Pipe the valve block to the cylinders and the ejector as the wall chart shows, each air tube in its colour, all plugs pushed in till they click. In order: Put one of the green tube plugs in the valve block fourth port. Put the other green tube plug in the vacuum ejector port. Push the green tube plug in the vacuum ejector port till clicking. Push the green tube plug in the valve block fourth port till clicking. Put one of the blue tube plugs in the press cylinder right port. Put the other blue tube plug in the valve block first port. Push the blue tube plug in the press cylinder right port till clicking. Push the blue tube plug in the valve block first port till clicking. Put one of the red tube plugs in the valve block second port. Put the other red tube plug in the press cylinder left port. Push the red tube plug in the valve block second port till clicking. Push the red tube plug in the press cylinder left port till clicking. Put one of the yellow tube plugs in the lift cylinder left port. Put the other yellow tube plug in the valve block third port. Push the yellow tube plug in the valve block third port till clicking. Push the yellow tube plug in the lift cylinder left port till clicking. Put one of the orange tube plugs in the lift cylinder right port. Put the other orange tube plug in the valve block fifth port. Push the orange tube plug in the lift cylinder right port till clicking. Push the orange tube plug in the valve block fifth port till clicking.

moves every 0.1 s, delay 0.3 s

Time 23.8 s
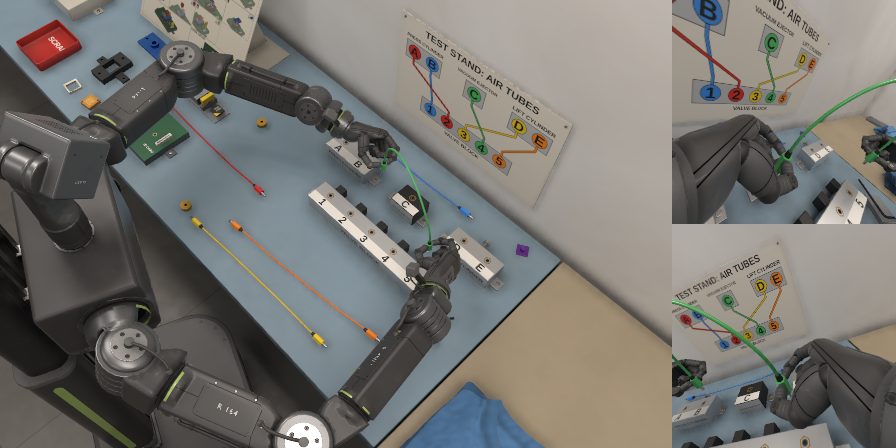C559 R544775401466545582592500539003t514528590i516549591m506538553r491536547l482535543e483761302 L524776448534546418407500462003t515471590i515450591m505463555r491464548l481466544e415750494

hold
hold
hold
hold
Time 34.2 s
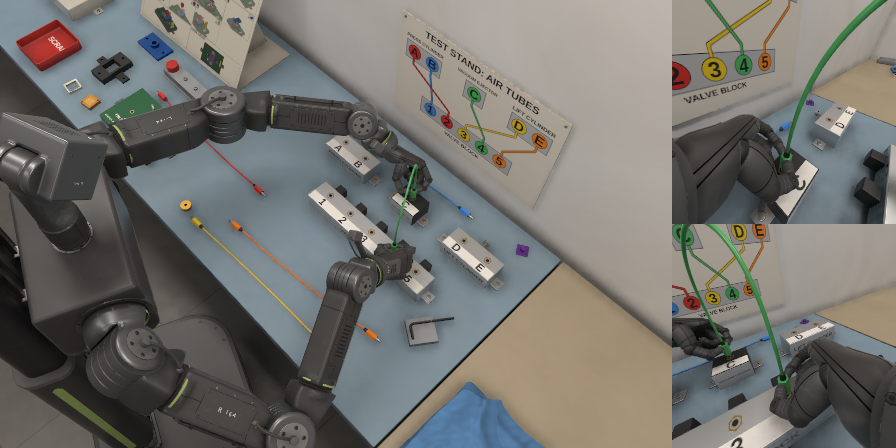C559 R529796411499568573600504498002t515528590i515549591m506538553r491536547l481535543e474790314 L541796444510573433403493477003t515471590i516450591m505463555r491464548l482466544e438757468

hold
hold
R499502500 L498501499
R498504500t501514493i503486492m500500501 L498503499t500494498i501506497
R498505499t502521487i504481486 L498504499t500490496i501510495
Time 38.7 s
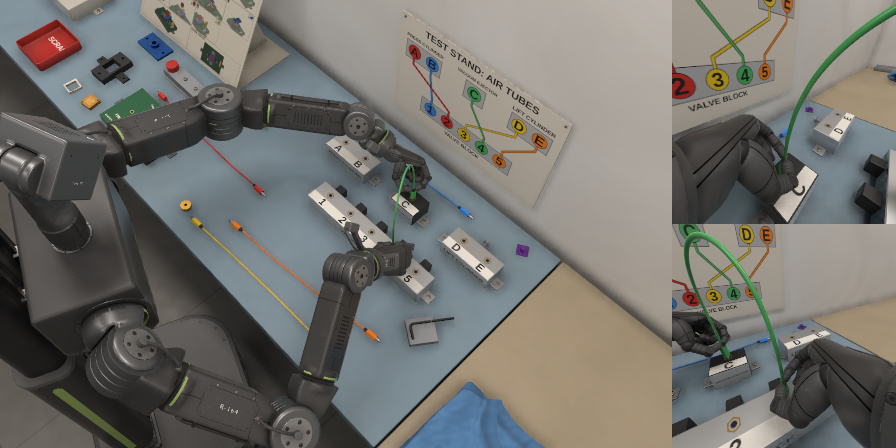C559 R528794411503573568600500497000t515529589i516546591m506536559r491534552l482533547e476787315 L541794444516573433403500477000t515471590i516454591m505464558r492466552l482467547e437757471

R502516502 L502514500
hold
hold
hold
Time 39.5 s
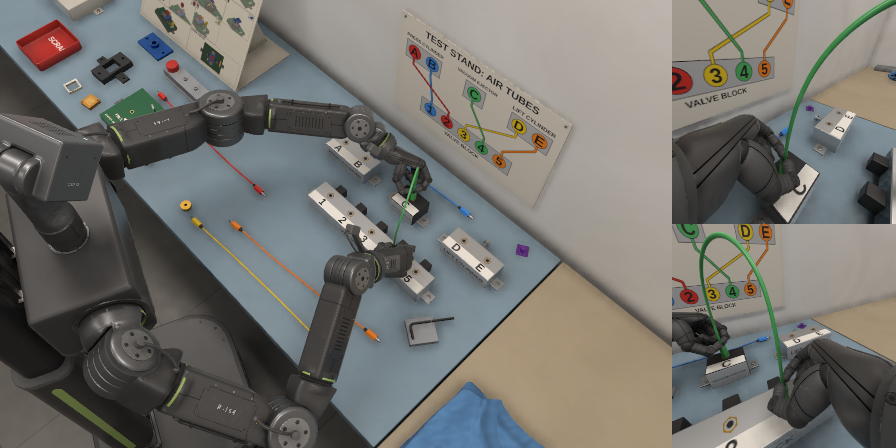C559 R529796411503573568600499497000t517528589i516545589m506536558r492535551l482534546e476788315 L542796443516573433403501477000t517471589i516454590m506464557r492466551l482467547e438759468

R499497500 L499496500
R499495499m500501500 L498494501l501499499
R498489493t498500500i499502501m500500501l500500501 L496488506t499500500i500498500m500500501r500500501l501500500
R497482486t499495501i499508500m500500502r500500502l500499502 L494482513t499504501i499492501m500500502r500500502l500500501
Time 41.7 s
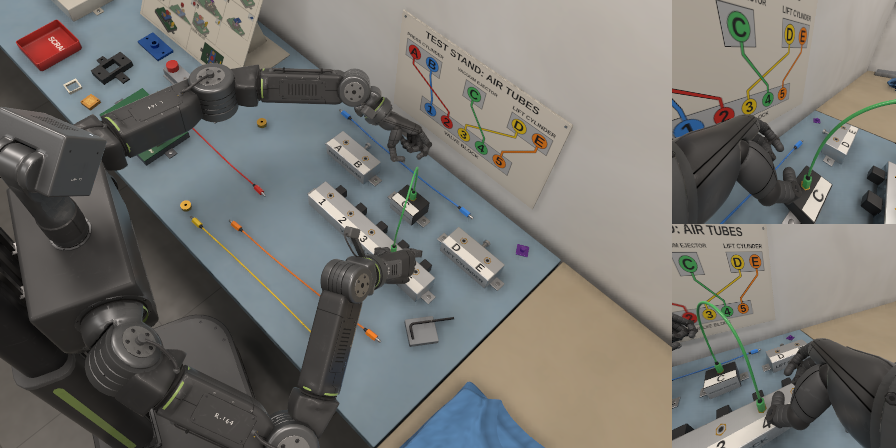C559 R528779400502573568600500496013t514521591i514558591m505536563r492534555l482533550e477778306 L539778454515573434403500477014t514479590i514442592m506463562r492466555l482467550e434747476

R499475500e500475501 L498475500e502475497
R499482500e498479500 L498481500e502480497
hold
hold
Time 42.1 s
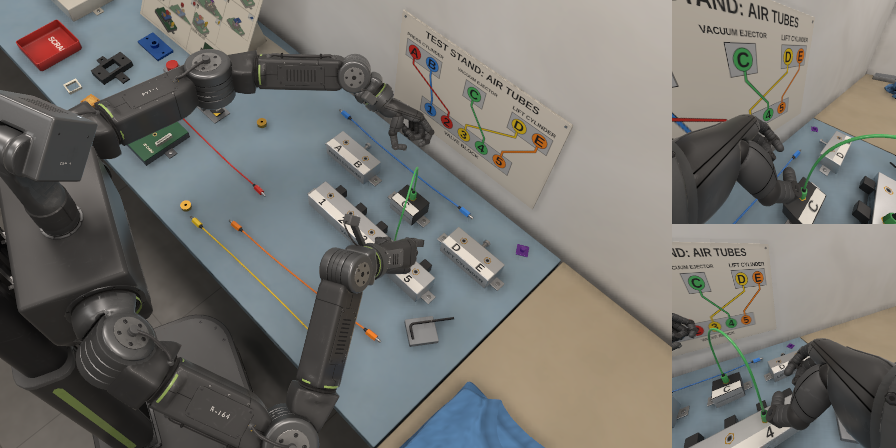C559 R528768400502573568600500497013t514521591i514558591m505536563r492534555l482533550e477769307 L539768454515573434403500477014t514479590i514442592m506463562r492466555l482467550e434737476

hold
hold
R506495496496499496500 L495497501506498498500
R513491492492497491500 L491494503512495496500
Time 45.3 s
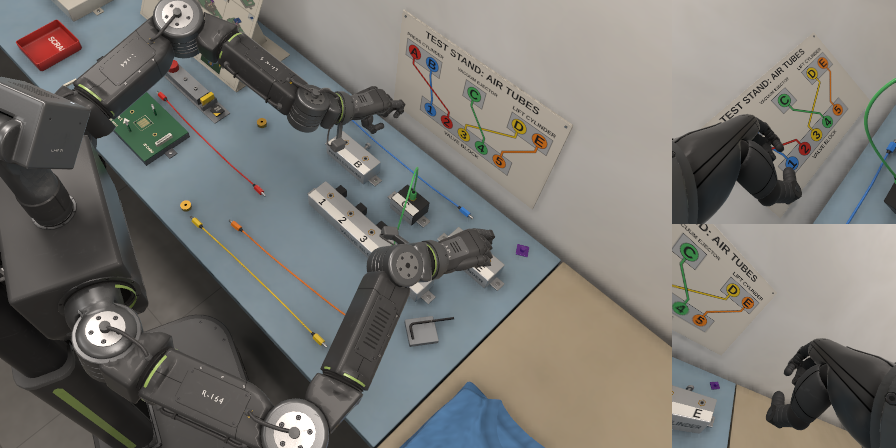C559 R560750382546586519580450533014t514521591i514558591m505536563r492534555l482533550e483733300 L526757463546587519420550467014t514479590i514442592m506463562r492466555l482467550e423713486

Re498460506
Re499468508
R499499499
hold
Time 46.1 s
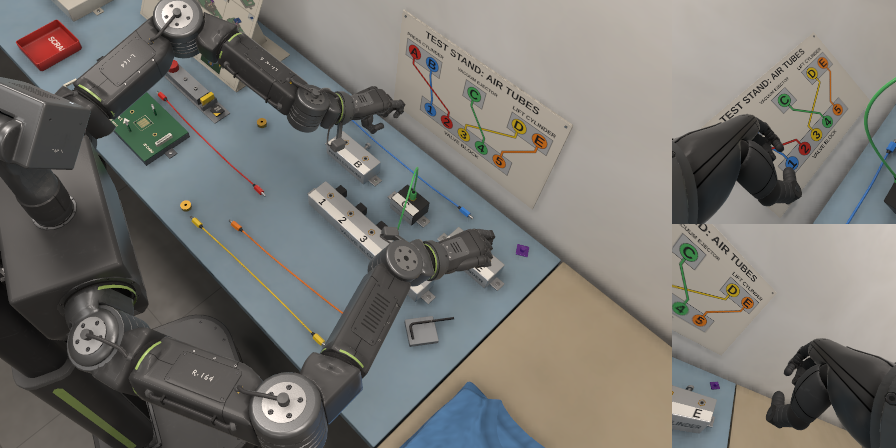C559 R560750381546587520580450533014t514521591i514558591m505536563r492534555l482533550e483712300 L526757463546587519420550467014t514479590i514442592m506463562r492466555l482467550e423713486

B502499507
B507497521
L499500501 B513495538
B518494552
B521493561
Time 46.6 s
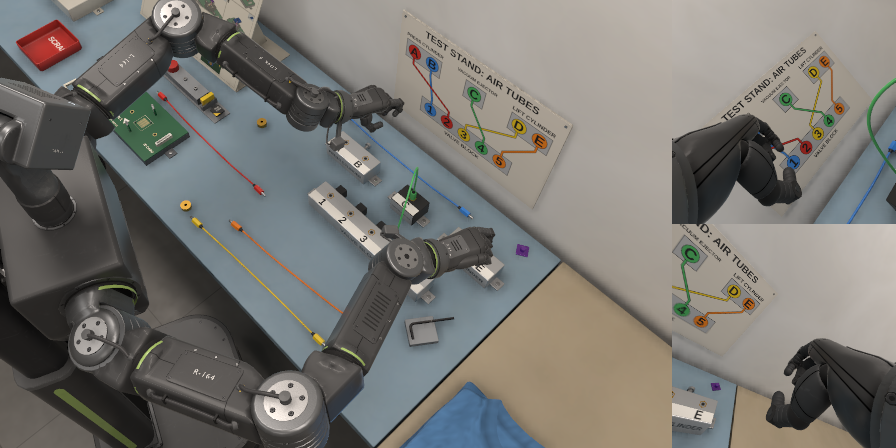C559 R560749384546587520579450535014t514521591i514558591m505536563r492534555l482533550e483712301 L525757465546586520421550466014t514479590i514442592m506463562r492466555l482467550e423713486

B522492565
B522492564
B520493558
B516494547
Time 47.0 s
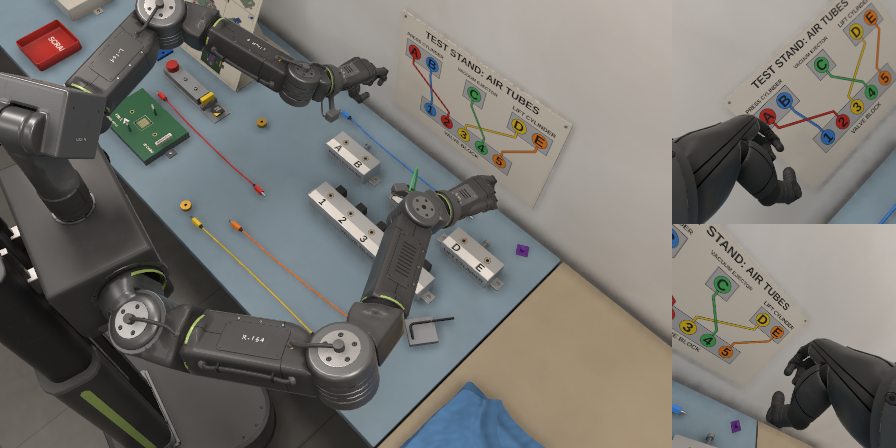C559 R565750415542587527573450547014t514521591i514558591m505536563r492534555l482533550e500712318 L517758489542587527427550453014t514479590i514442592m506463562r492466555l482467550e413713492

B510496533
B505498516
hold
hold
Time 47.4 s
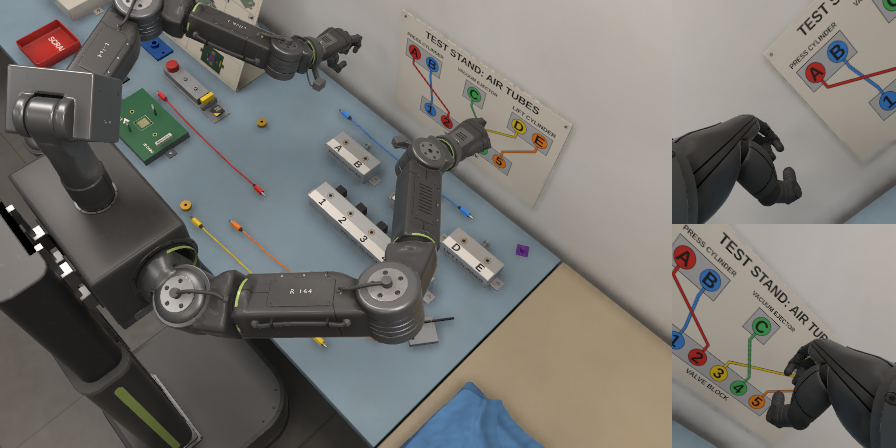C559 R565750445537587534564450558014t514521591i514558591m505536563r492534555l482533550e517712341 L505758511537587533435550442014t514479590i514442592m506463562r492466555l482467550e401713497

hold
hold
hold
hold
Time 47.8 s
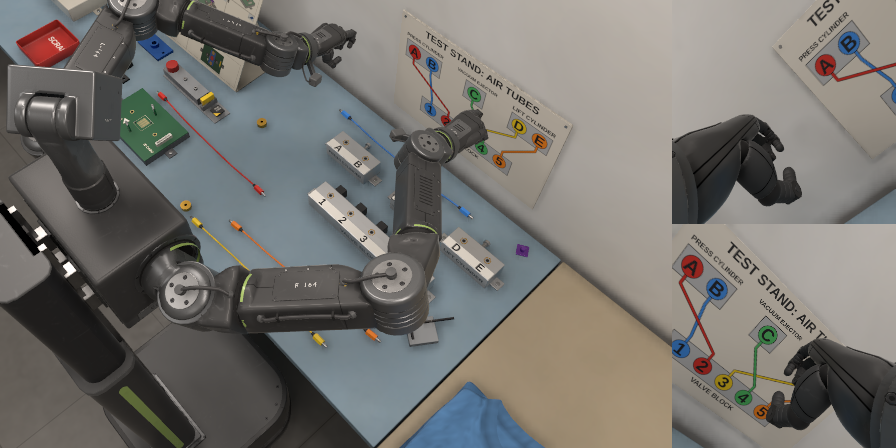C559 R564749447536587534563450559014t514521591i514558591m505536563r492534555l482533550e519712344 L503757512537586534436550441014t514479590i514442592m506463562r492466555l482467550e399713498

hold
R499505499495501500500 L500505499501500505500
R499513500489503500500 L501513499502499510500
R500521501484505500500 L502521499503499516500
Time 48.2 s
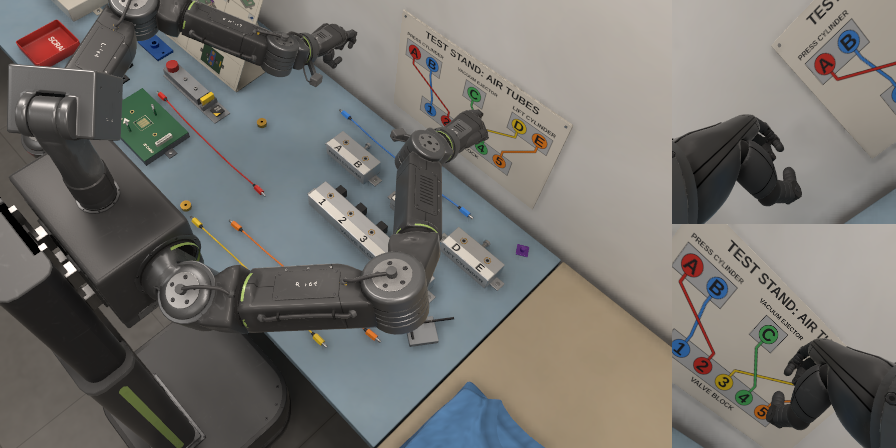C559 R564750448536587534563450559014t514521591i514558591m505536563r492534555l482533550e519712345 L503757513537587534436550441014t514479590i514442592m506463562r492466555l482467550e399713498

R500525501481506500500 L503525498503498519500
R499528501479506500500 L503528498503498520500
R499530501479506500500 L503530498503498521500e530504484
R499532501479506500500 L503532498504499521500e532506482
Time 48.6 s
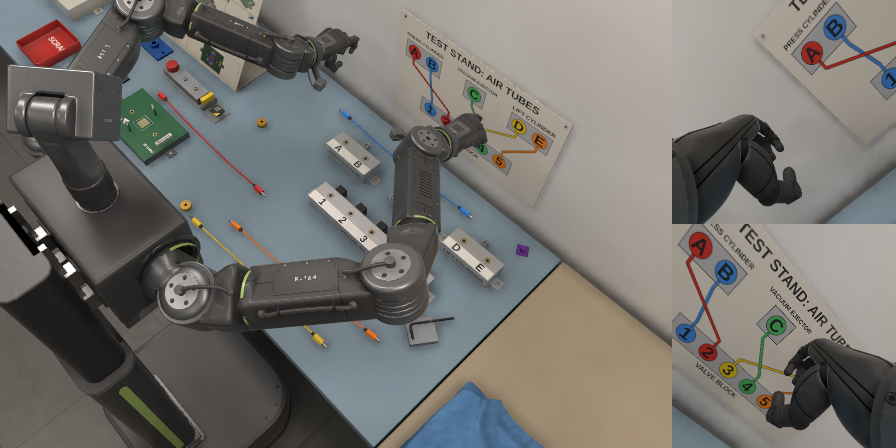C559 R564754447537590523565457562014t514521591i514558591m505536563r492534555l482533550e519711348 L504762513526589536431544442014t514479590i514442592m506463562r492466555l482467550e402713497

R499534501478506500500 L503534498504499521500e533511481
R499536502478506500500 L503536498504499521500e533514479
R499539502478506500500 L502538498503498521500e532526480
R499542502479506499500 L502542498503498521500e532534478
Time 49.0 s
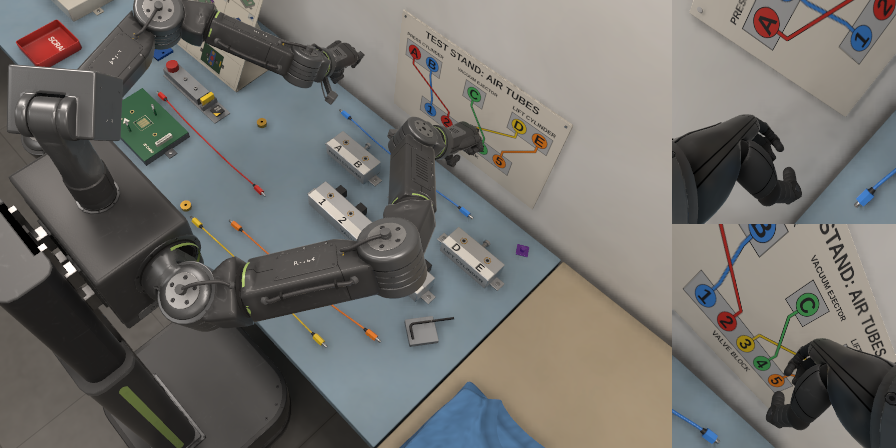C559 R565765447538593499570473566014t514521591i514558591m505536563r492534555l482533550e519710358 L505772512504592540424529442014t514479590i514442592m506463562r492466555l482467550e411714492

R499544502479506499500 L502545498503498520500
R498542502481505499500 L501543498503499518500
R498536502484504500500 L500537499503499515500
R498523501490503500500 L499524499502499510500
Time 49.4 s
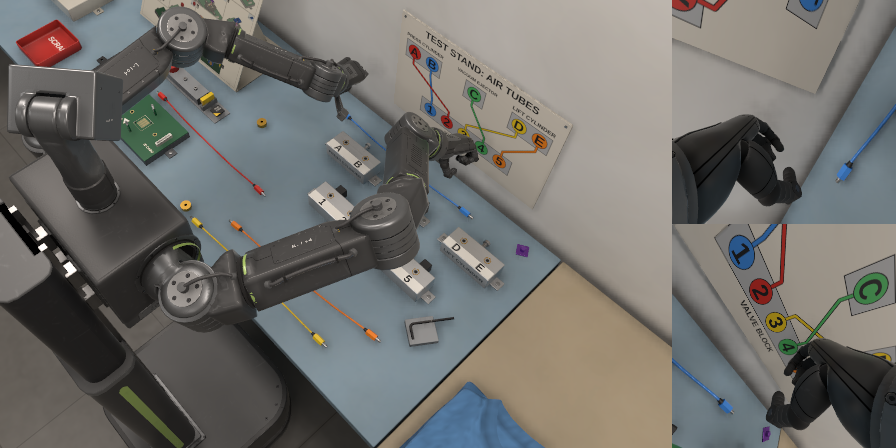C559 R565778447537589473574489566014t514521591i514558591m505536563r492534555l482533550e517713371 L505785512482589543420512441014t514479590i514442592m506463562r492466555l482467550e422720486

R498511500 L499512499
hold
hold
R499500499
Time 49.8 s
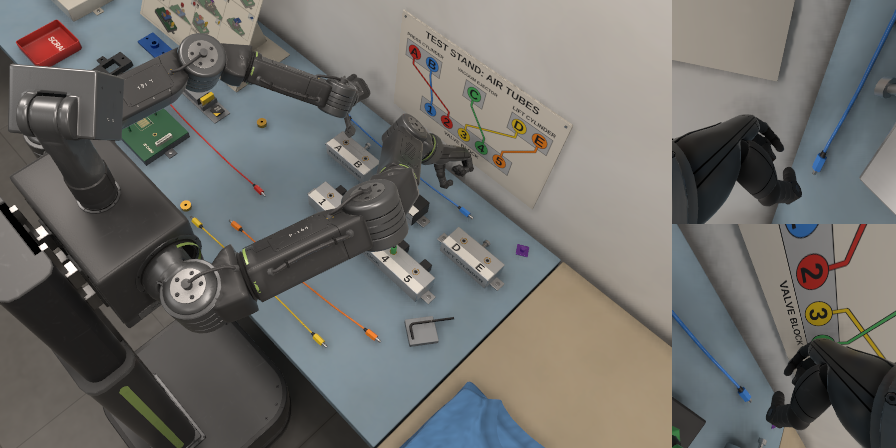C559 R565789447535583457577500563014t514521591i514558591m505536563r492534555l482533550e513720383 L505797512467583544420500440014t514479590i514442592m506463562r492466555l482467550e429730479

hold
hold
hold
hold
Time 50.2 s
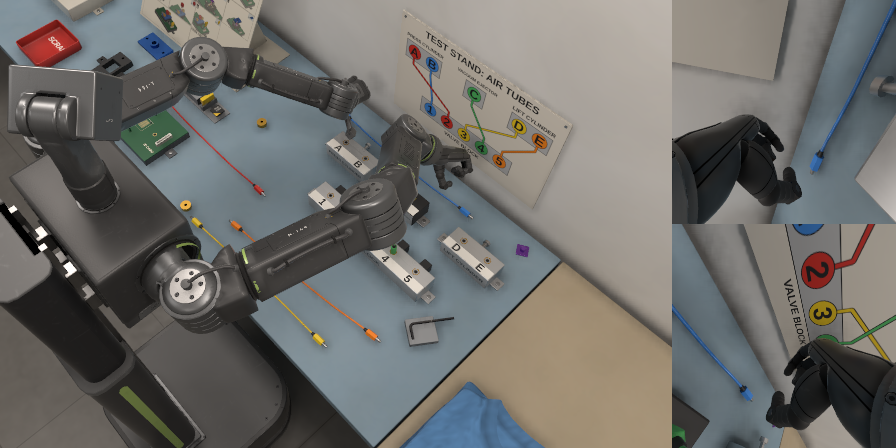C559 R565790447535583457578500563014t514521591i514558591m505536563r492534555l482533550e513721384 L505797512466583544420500440014t514479590i514442592m506463562r492466555l482467550e430731477

hold
L497510501500498500500
L496521501500495500500
L495528501500493500500
L495527500501494500500
L496522500501495500500
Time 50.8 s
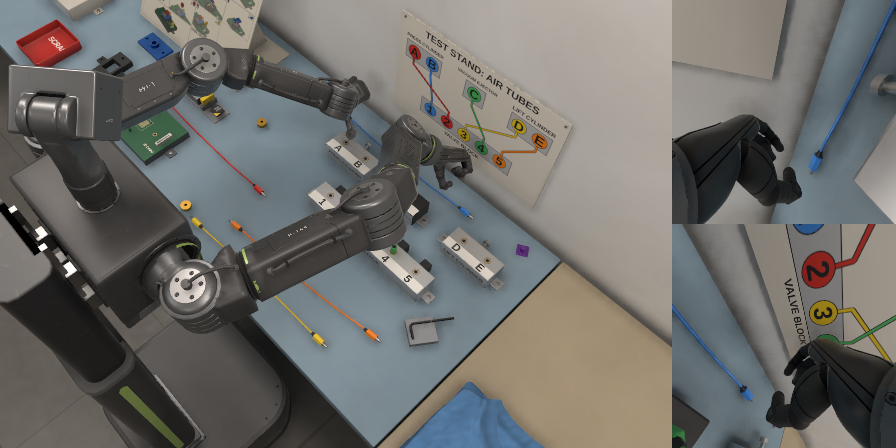C559 R565790447535583457578500563014t514521591i514558591m505536563r492534555l482533550e513721384 L505799512466583544421500439014t514479590i514442592m506463562r492466555l482467550e430732477

L497517499
L497514500
L498512499
L498508499
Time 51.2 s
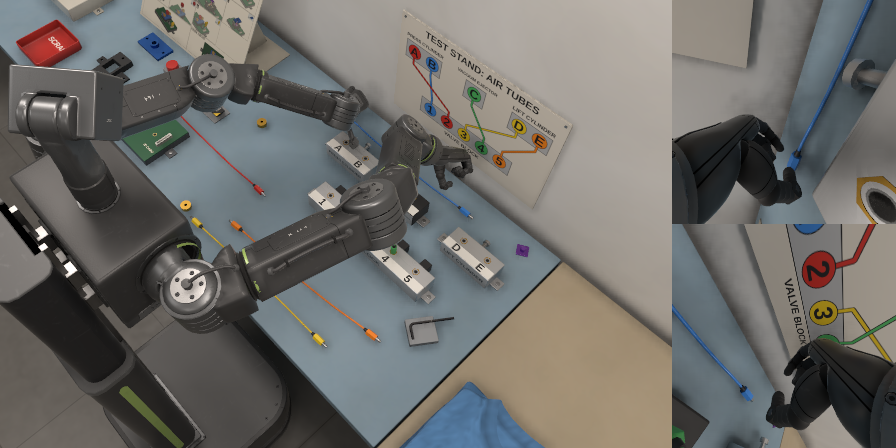C559 R565790447535583457578500563014t514521591i514558591m505536563r492534555l482533550e513721384 L504807513463583542425500434014t514479590i514442592m506463562r492466555l482467550e433739473

hold
hold
Lt500498500i500503500
Lt501496500i501505500
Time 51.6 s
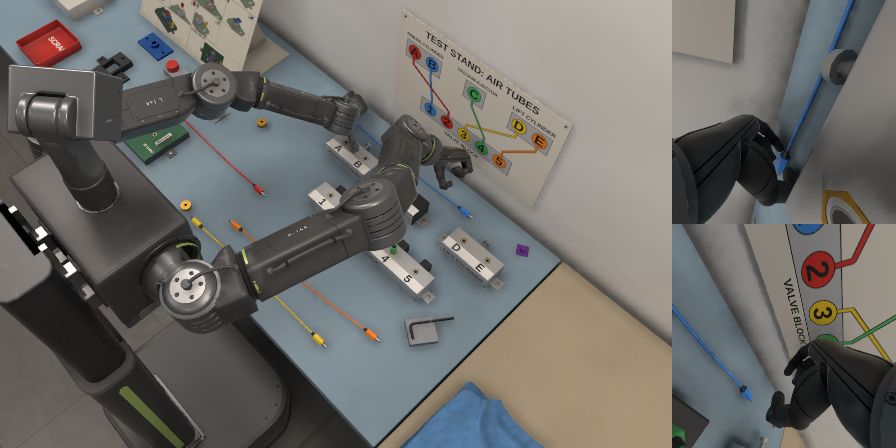C559 R565790447535583457578500563014t514521591i514558591m505536563r492534555l482533550e513721384 L504811513462583542426500433014t514479590i514442591m506463562r492466555l482467550e433743471

L498502499499500500500
Lt501497501
Li500504501
Lt500498501i500504501
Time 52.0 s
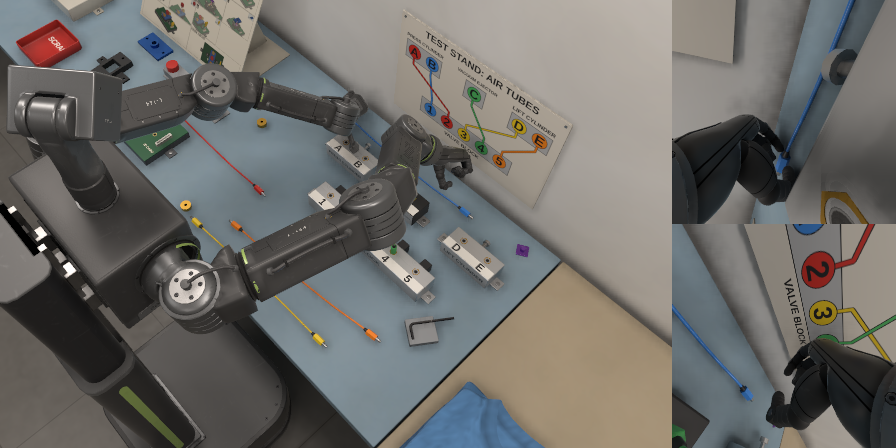C559 R565790447535583457578500563014t514521591i514558591m505536563r492534555l482533550e513721384 L504811513463583542426500433011t514477590i514444591m506463562r492466555l482467550e434743471

R499499500 Lt501498500i501504501
Lt501497500i501504500
Li501505500
Lt500497500
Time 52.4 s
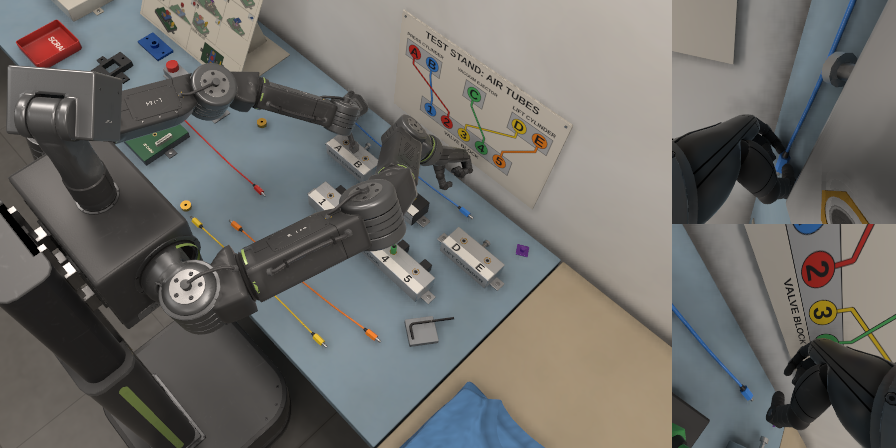C559 R565790447535583457578500563014t514521591i514558591m505536563r492534555l482533550e513721384 L504811512463583542426500433007t514474590i515447591m506463562r492466555l482467550e433743471

Lt501501500i500501500
Lt501497498i500503498m500500499r500500499l501500499
Lt502494497i501506497m500500497r500500497l501500498
hold
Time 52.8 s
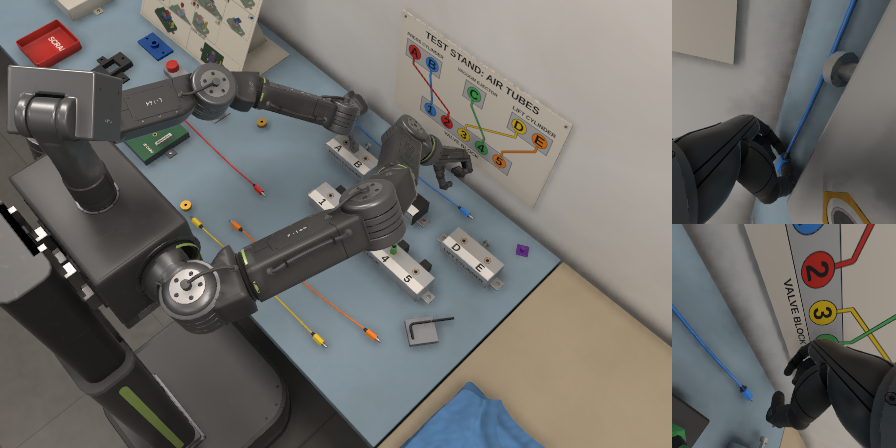C559 R565790447535583457578500563014t514521591i514558591m505536563r492534555l482533550e513721384 L504810512463583541426500433004t514473590i515450591m506463562r492466555l482467550e433743471

Lt502493497i501507498m500500497l501500498
Lm500500497r500500498l501500498
Lr500500498
Lm500500497r500500498l500500498
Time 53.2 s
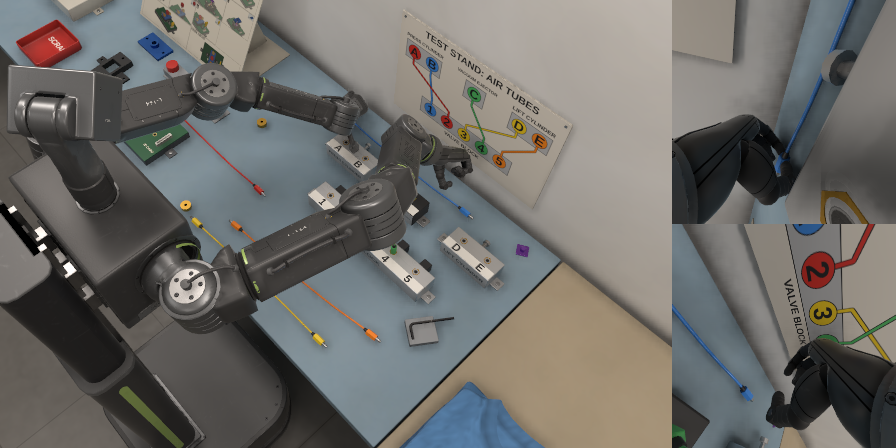C559 R565790447535583457578500563014t514521591i514558591m505536563r492534555l482533550e513721384 L504811513463583541426500433003t514472589i515450590m506463560r492466553l482467548e433743471

hold
Lm500500498r500500498l500500498
Lm500500498r500500498
R497501502 L498497503
R493504507 L498488509500501500500
R488507512 L494483519500502500500m500499499r500499499l500499499
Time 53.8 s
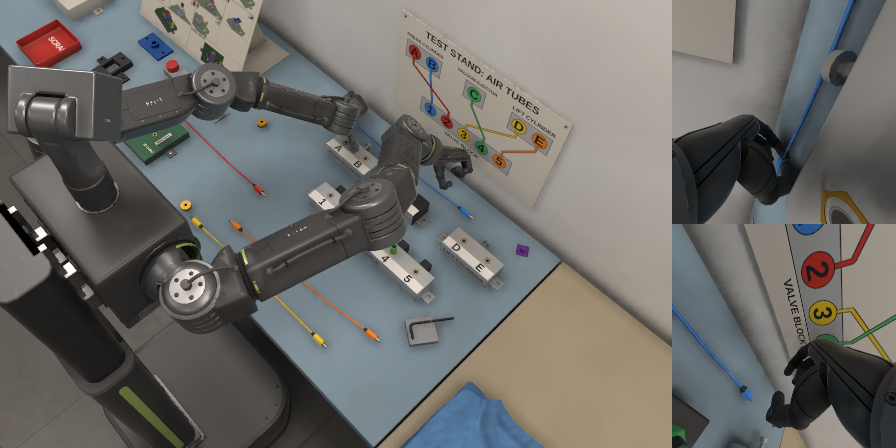C559 R565790447535583457578500563014t514521591i514558591m505536563r492534555l482533550e513721384 L504811513463583541426500433003t514472589i515450590m506463555r492466550l482467545e433743471

R484510517 L488484531500503500500t500495499i501504499m500499499
R481511519 L480490539500503500500t499497499i500502500
R481512520500499500500 L475497544r499499500l500499500
R481512519 L472502542t500497499m500501501
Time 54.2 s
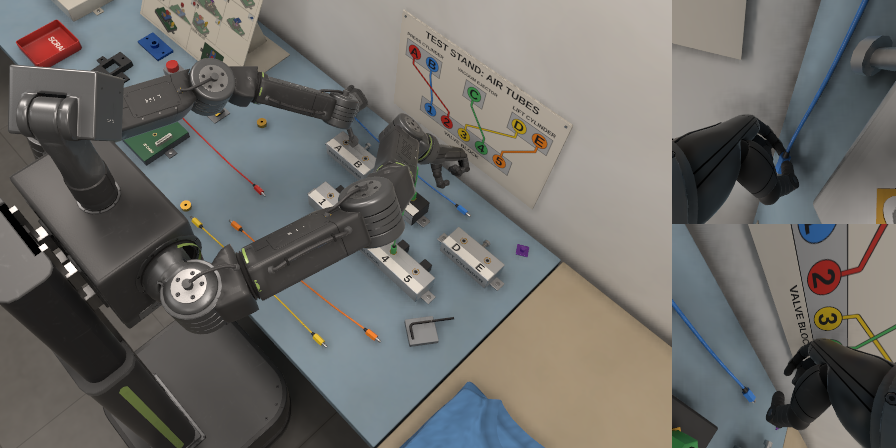C559 R563791449535583457578500563014t514521591i514558591m505536563r492534555l482533550e512722386 L503808516463583542425500434003t515472590i515451590m506462553r492466548l482467544e433741473

R483511517 L473506536500501500500l500499501
R487508512e492515513 L478505525
R492504507e495512508 L486503514t501496498i501504498m500500501
Re498510504
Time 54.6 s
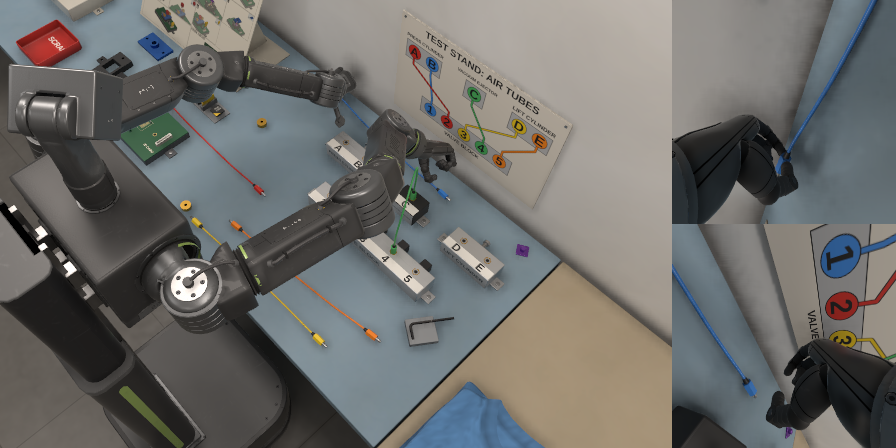C559 R557795456535583457577500564014t514521591i514558591m505536563r492534555l482533550e509725392 L496807530464583543423500436003t514472590i515450591m506462553r491465548l482466543e426740480

hold
hold
hold
R499510499
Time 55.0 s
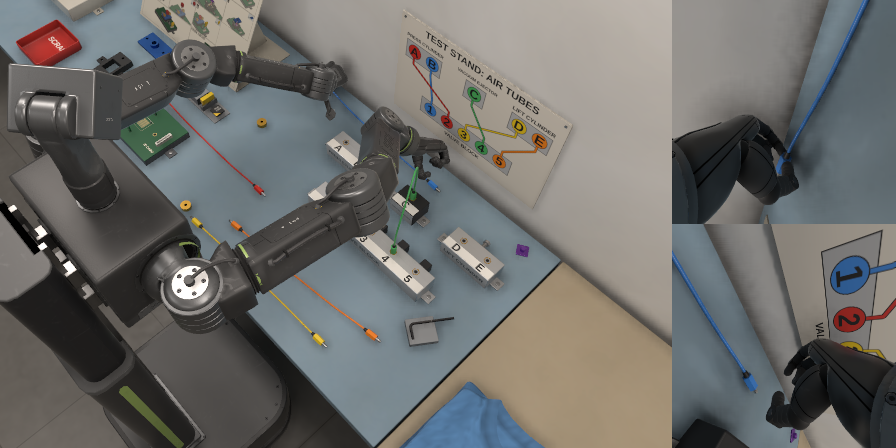C559 R555797459535583457577500564014t514521591i514558591m505536563r492534555l482533550e507728394 L492808535464583543423500436003t515473590i516451591m506463555r491465548l482465544e422740484

R498521498500501499500
R498527498
R498527498
R498522498500501500500
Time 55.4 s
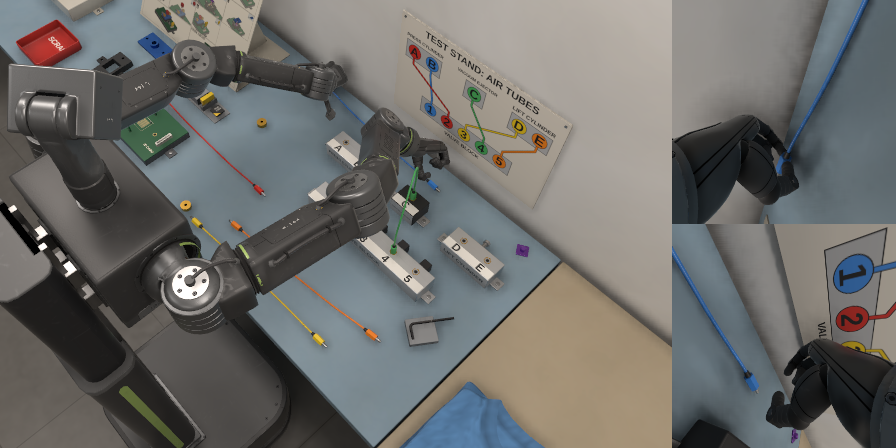C559 R555799459535583457577500564014t514521591i514558591m505536563r492534555l482533550e507729394 L492808535464583543423500436003t515473590i516451591m506463555r491465548l482465544e422740484

R498517498
R498514498e495517502
R499512498e496517501
hold
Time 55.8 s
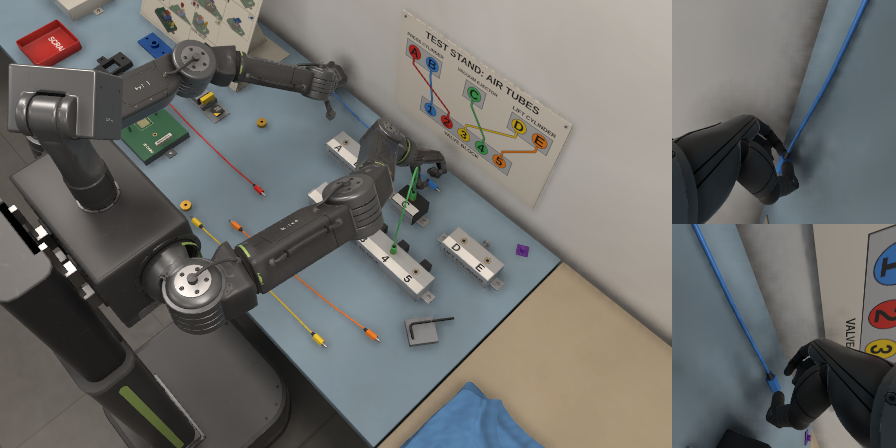C559 R554807458535583456578500563014t514521591i514558591m505536563r492534555l482533550e505735396 L492809535464583543423500436003t515473590i516451591m506463555r491465548l482465544e422740484

R500504498
hold
Rt501503500i500498500
Rt501505500i500496500
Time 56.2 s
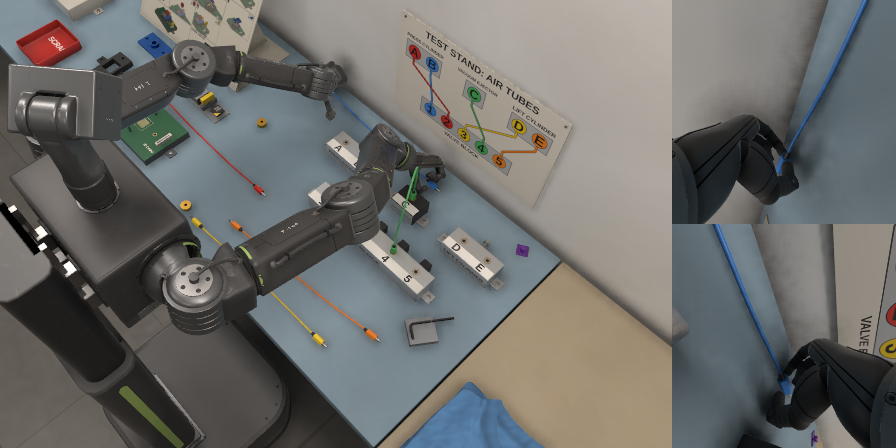C559 R554810458535583456578500562013t514521590i514557591m505536563r492534555l482533550e504739397 L492808535464583543423500436003t515473590i516451591m506463555r491465548l482465544e422740484

hold
Ri501496501
Ri501496501
Ri500496501
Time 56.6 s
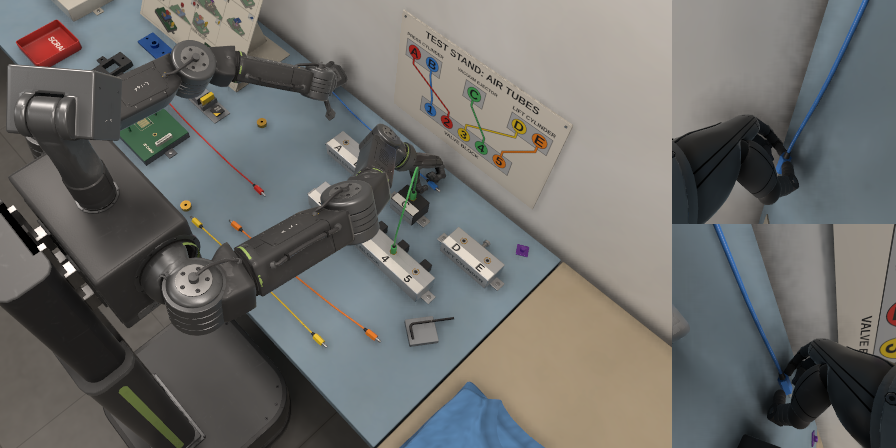C559 R554811458535583456578500562010t514524590i514556591m505536563r492534555l482533550e504740397 L492808535464583543423500436003t515473590i516451591m506463555r491465548l482465544e422740484

Rt500502500i500496500
Rt500502500i500496500
Rt500503500i500496500
Ri500496501
Rt501500500i500499500
Rt501503498i501496498m500500498r500500498l500500499
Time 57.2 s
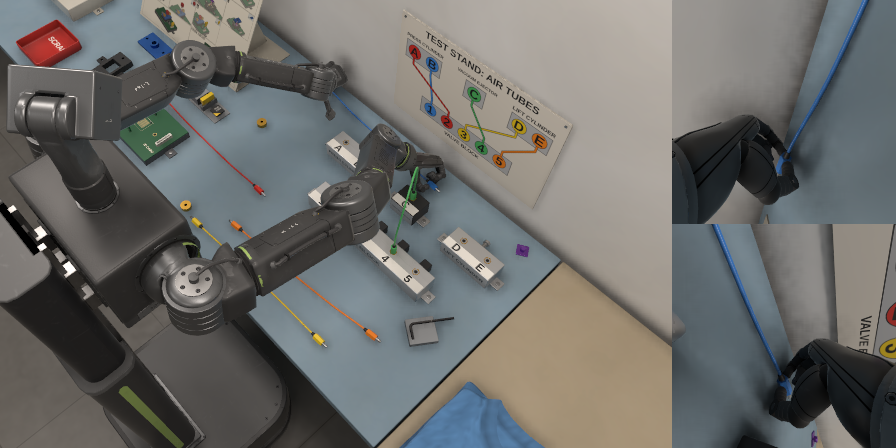C559 R554811458535583456578500562005t514527590i515552591m505536563r492534555l482533550e504740396 L492808535464583543423500436003t515473590i516451591m506463555r491465548l482465544e422740484

Rt501506496i501493496m500500497l501500498
Rr500500497
Rt501507498i501493498m500500497l501500498
Rm500500497r500500498l501500498
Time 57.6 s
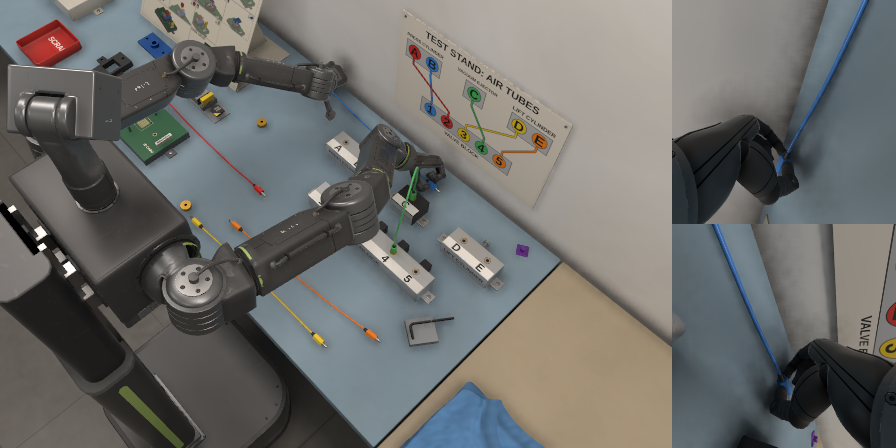C559 R554811458535583456578500562003t514528590i515551590m505536562r492534555l482533549e504740396 L492808535464583543423500436003t515473590i516451591m506463555r491465548l482465544e422740484

Rr500500498
Rm500500497r500500498l500500498
Rt501507497i501492497r500500498l500500498
Lt499496499
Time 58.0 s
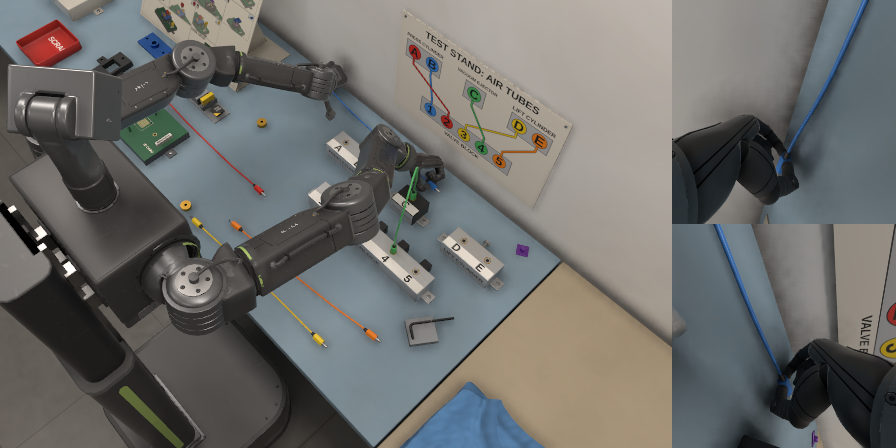C559 R554811458535583456578500562002t514529590i515550590m505536557r492533552l483533547e504740396 L492808535464583543423500436003t515473590i516451591m506463555r491465548l482465544e422740484

Rm500500498r500500498l500500498
R498496499502500502500 L499493499498500498500
R497485499506500505500 L498483499494500495500
R496472499511500509500m500501499r500501499l500501499 L497472499490500491500
R495461499515500511500t501505498i501495498m500501499 L496463497487500489500
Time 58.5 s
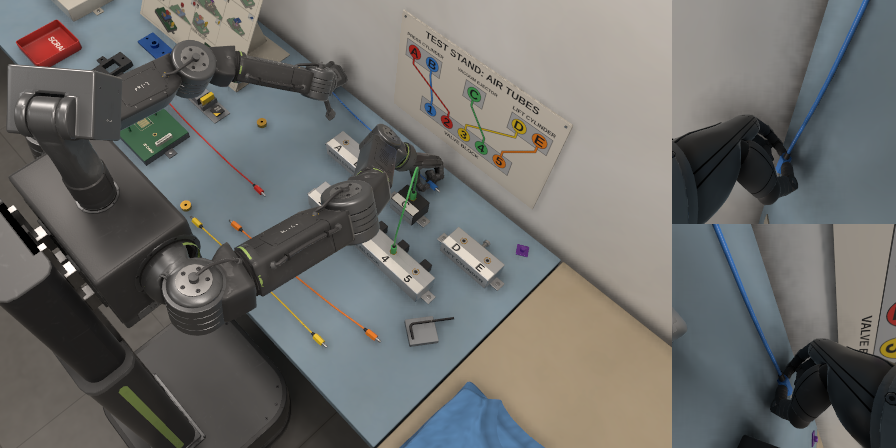C559 R554811458535583456578500562002t514529590i515550590m505536555r492533549l482533544e504740396 L492808535464583543423500436003t514473591i516451591m506463555r491465548l482465544e422740484

R493457499517500513500t501504498i501496498 L496458497484500487500
R493456500518500514500t501505498r499501499l500501500 L496457496483500486500t501495498i500504499e471476519
R492456501518500515500t501506497i501495498 L496459496482500485500t501494497i500505498m500500499l500500499
R491457501519500515500t501507497i501494498r500501499 L496460496482500485500t501493497i501506498r500499499
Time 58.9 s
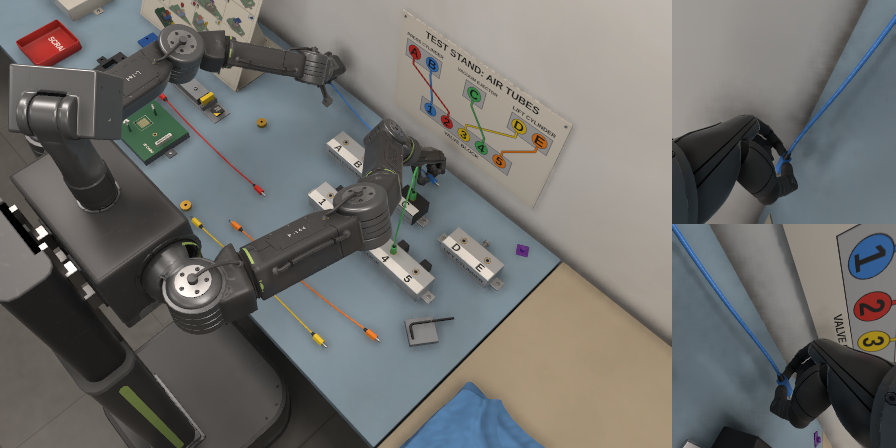C559 R553803459527590467578500562002t514528590i515549591m505537553r492534548l482534543e509734391 L491800535472590533423500436003t514473591i516451591m506463555r491465548l482465544e417735489

R489459501519500515500t501506497i501495498r500501499 L496462496482500485500t501492496i501507496
R487462501519500515500t501507497i501494497 L497464496482500485500t501491496m500499499
R484464501519499516500t501508496i501493496r500501500 L499466495482500485500i501508496
R481467501519499516500 L501469495482501485500t501492496i501507497
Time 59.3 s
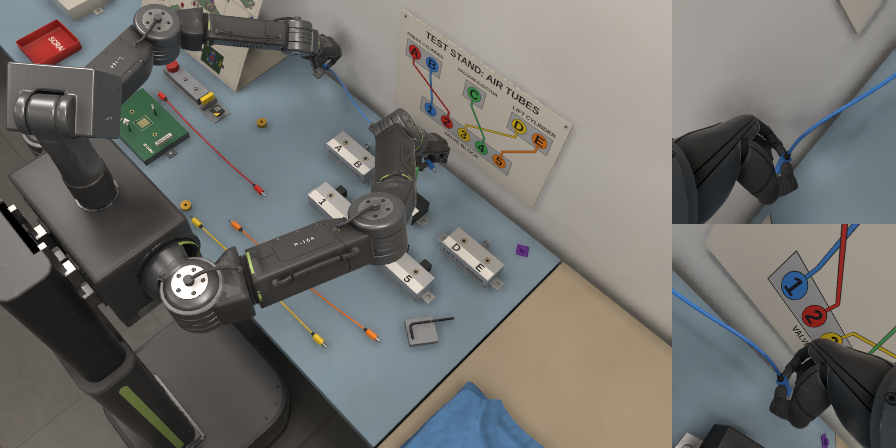C559 R550789460512598486578500562002t515528590i516549591m505537553r492535547l482535543e515726380 L491787533488598515423500436003t514472591i515451591m506463554r491464548l482465543e407728496

R478469501519499516500t501509496i501492497 L503471495482501485500t501493497i501506498
R475472501519499515500 L504473495481501485500t501496498i501503499
R472474501519498515500 L506475495481501485500m500501500
R470477502519498516500 L507477494482501486500m500501501r500500501l501500501
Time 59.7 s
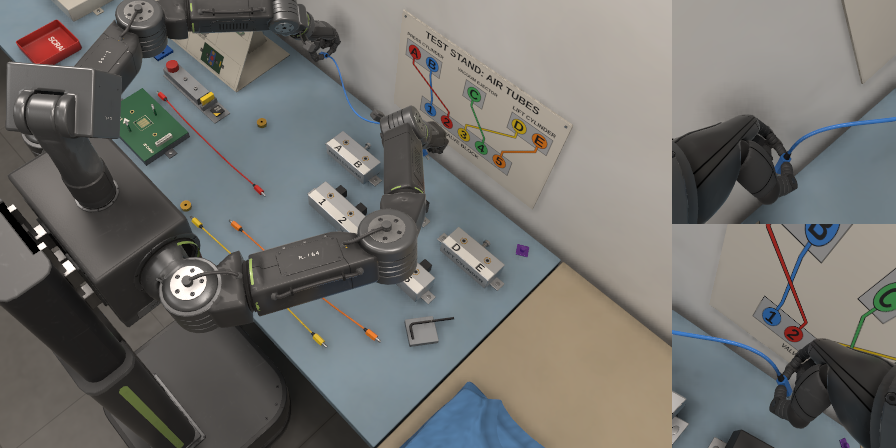C559 R544778461494600507578500563002t515528590i515549591m505537553r492536547l482535543e518722370 L492777531505600495423500436003t514472590i515451591m506462553r491464547l481465543e399726499

R467479503518498516500 L509479493482501486500
R464481504518498516500 L510482492482502486500m500500501
R462484506518497516500 L511485491482502485500
R460486507518497516500 L512487490482502485500
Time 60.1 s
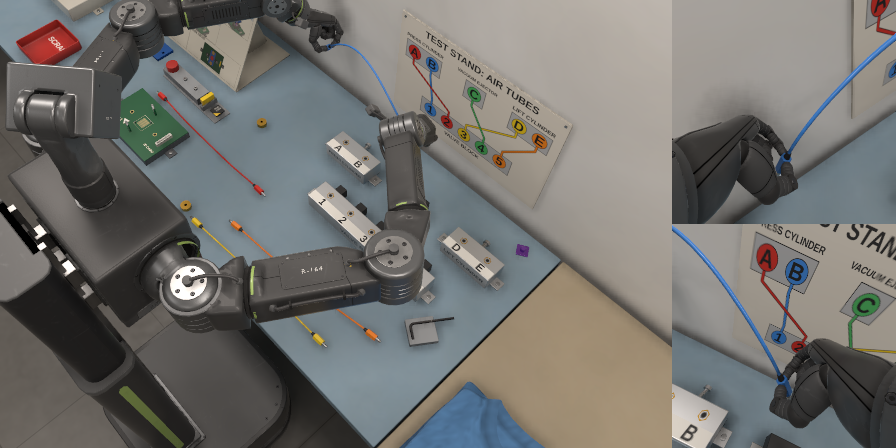C559 R535769463477593528577500564002t515528590i515549591m505537553r492536547l482535543e520723361 L495769529520594474422500437003t514472591i516451592m506463554r491464548l482465544e396727500

R460489509518496516500 L512489487481502485500
R459491511518496516500 L511491485481502486500e507514497
R460494513518496517500 L509494483481502486500
R460496516518496517500 L508495481482502486500
